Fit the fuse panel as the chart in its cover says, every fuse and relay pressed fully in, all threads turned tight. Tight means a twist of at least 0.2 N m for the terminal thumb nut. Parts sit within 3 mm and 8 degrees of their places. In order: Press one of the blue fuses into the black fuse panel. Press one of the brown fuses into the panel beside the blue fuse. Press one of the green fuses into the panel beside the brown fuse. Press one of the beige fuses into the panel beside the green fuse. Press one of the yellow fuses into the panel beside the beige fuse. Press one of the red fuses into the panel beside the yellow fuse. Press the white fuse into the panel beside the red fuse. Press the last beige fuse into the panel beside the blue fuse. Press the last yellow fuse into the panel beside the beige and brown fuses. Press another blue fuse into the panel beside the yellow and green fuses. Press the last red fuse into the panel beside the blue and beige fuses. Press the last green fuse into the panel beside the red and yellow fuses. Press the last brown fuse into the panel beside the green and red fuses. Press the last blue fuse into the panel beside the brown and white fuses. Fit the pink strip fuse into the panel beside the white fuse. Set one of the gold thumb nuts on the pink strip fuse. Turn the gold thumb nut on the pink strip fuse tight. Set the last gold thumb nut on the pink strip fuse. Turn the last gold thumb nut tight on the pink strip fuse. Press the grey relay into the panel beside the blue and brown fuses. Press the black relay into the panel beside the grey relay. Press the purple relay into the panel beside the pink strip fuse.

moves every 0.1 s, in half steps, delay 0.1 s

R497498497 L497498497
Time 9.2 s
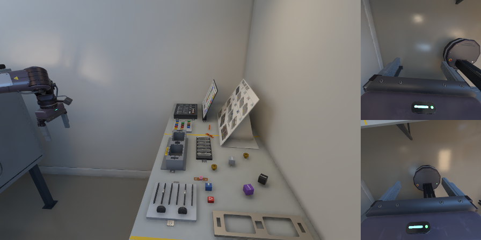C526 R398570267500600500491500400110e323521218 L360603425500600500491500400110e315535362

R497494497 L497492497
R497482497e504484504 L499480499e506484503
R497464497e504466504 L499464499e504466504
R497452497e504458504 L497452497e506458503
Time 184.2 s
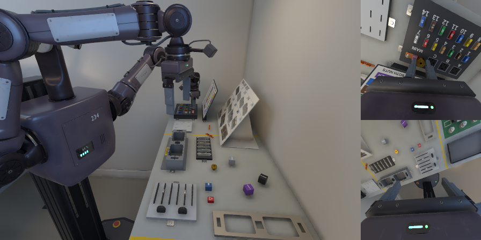C526 R498551370500600500462500407110e412502344 L521623545500600499501501600023e468527482

L496498499500606500500
L496498499500606500500
L496498499500606500500
L497498500500606500500
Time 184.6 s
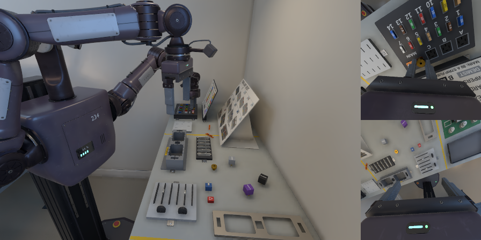C526 R498551370500600500462500407110e412502344 L521623545500600500566500575023e472529480

L497498500500606500500
L497498500501606499500
L497498500500606500500
L497498500500606500500
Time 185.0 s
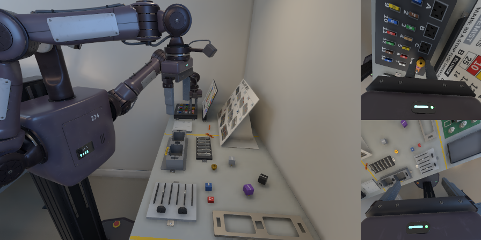C526 R498551370500600500462500407110e411502344 L521623545500600500600500505023e476533479

L497498500501606499500
L497498500501606499500
L497498500500604500500
L497498500500594500500
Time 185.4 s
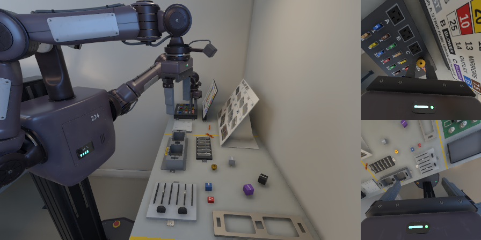C526 R498551370500600500462500407110e411502344 L521623545500600500572500431023e480538479

L497498500500578500500
L497498500500546500500
L496498499501516499500
hold
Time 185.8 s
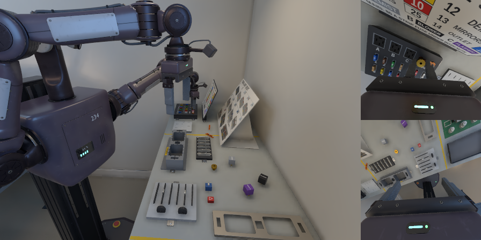C526 R498551370500600500462500407110e411502344 L521623545500600500524500403023e482542480

hold
hold
L497500500500498500510
L497500500500500500507
hold
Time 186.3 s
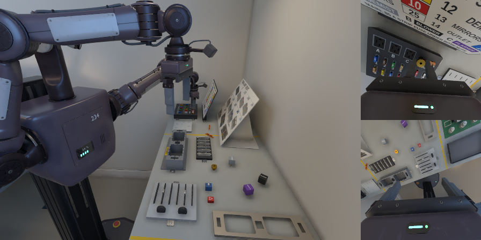C526 R498551370500600500463500407110e412502344 L521623545500600500523500403023e482542479

hold
L497500497500494500500
L497498497500466500500
L497496497501434499500
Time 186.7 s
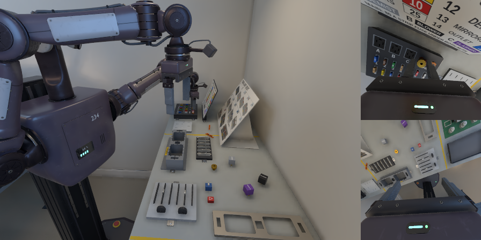C526 R498551370500600500463500407110e412502344 L521623545500600500524500403030e482542480

L497496497501412499500
L497498497500402500500
L497498497500398500500
L499498499500396500500
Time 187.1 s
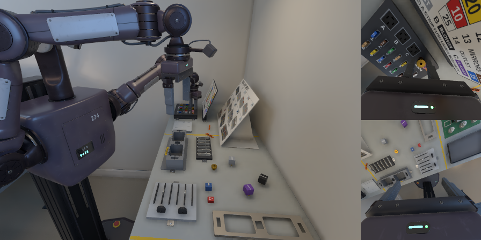C526 R498551370500600500463500407110e412502344 L521623545500600501576500434030e480538479

L499498499500396500500
L496498499500396500500
L496496499501396499500
L497496497501396499500
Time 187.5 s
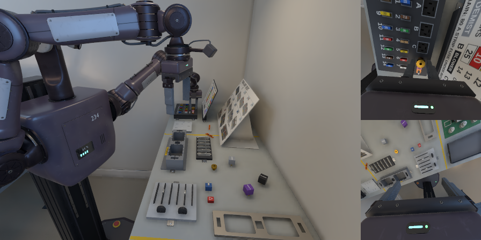C526 R498551370500600500462500407110e412502344 L521623545499600500598501518030e475532480

L497498497500396500500
L497498500500396500500
L497498500501396499500
L497498497500396500500
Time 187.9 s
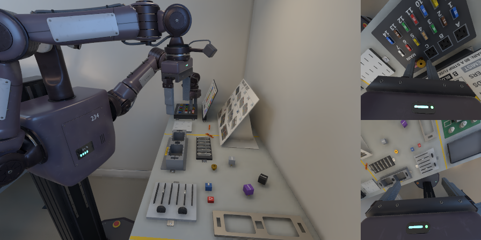C526 R498551370500600500462500407110e412502344 L521623545500600500564501577030e472529481

L497496497500396500500
L497498500500396500500
L497498500501396501500
L497498500501396501500
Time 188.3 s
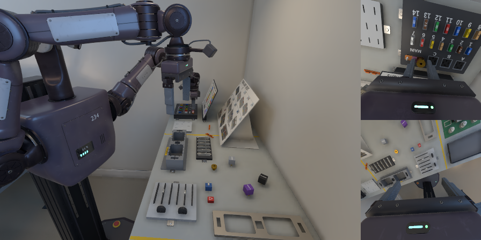C526 R498551370500600500462500407110e412502344 L521623545500600499490501599030e468527483

L499498499501396499500
L497498497501396499500
L496496499500398500500
L497496500500396500500
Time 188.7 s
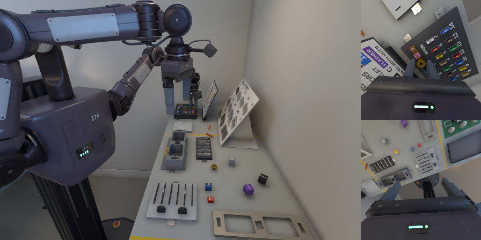C526 R498551370500600500462500407110e412502344 L521623545500600500416501554030e464528487

L497498500500396500500
L497498500500396500500
L496498499500396500500
L497498497500396500500
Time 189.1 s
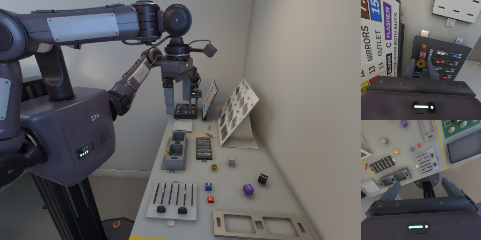C526 R498551370500600500462500407110e412502344 L521623545501600500401501488030e462530490

L499498499500398500500
L496498499500398500500
L496498499500406500500
L496498499500422500470
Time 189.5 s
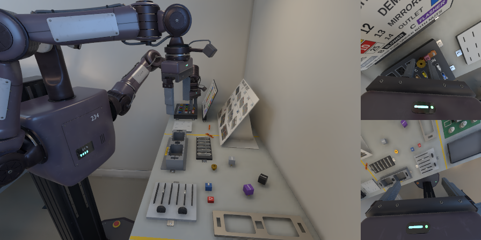C526 R498551370500600500462500407110e412502344 L521623545501600500438501421030e460534494

L496498499499456501500
L497496497500486500500
hold
hold
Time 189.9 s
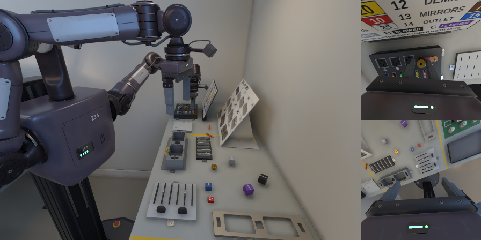C526 R498551370500600500463500407110e412502344 L521623545500600500472500404030e460537496

hold
L496498499500506500500
L496498499500534500500
L496498499500566500500
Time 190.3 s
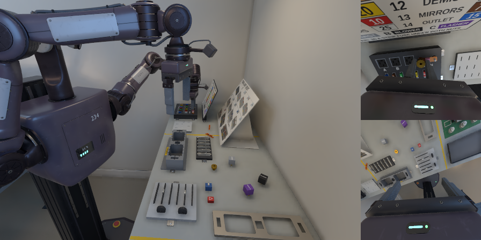C526 R498551370500600500462500407110e412502344 L521623545501600500470501405023e460537496

L496498499500588500500
L496498499500600500500
L497498500500604500500
L497498500501604501500
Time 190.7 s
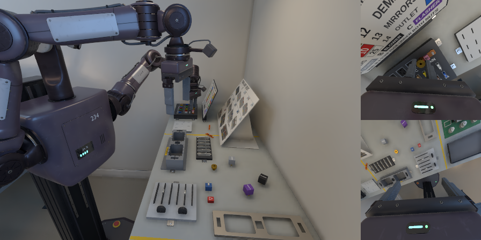C526 R498551370500600500462500407110e412502344 L521623545501600500420501440023e461533493

L497498500501604501500
L497498500500604500500
L497498500500606500500
L497498500500606500500
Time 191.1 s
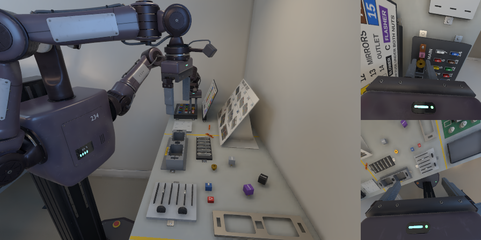C526 R498551370500600500463500407110e412502344 L521623545500600499403500524023e463529488

L497498500501604499500
L497498500501604499500
L497498500500606500500
L497498500500606500500
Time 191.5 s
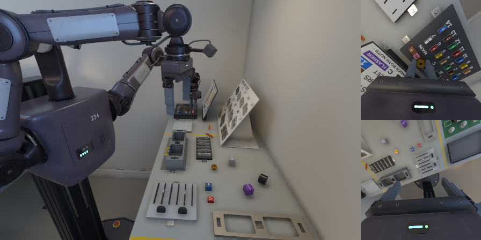C526 R498551370500600500463500407110e412502344 L521623545500600499441500581023e465528486

L499498499501604499500
L499498499501604499500
L499498499500604500500
L499496499500604500500
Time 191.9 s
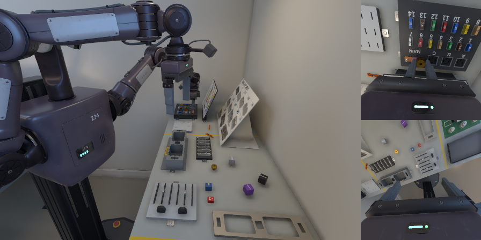C526 R498551370500600500463500407110e412502344 L521623545500600500518500598023e468527483

L499496499500606500500
L499496499500606500500e527522493
L499496499500606500500
L497496497500604500500
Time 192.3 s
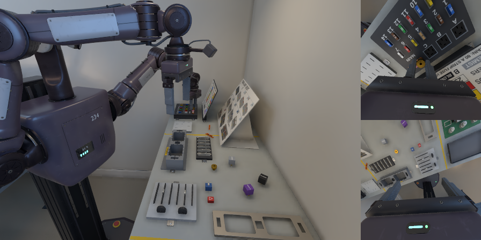C526 R498551370500600500463500407110e412502344 L521623545500600500583500556023e473530480

L497496497500604500500
L497496497500606500500
L497496497500606500500
L497496497500604500500
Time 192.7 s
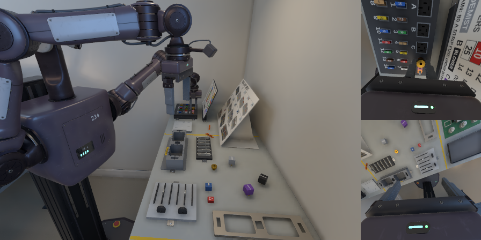C526 R498551370500600500462500407110e411502344 L521623545500600500595500470023e478535479

L497496497500604500500
L496496499500602500500
L496496499500594500500
L496496499500580500500
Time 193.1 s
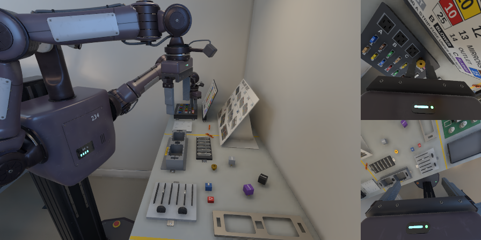C526 R498551370500600500462500407110e411502344 L521623545500600500554500416023e481539479

L496496499500546500500
hold
L496496499500502500500
hold
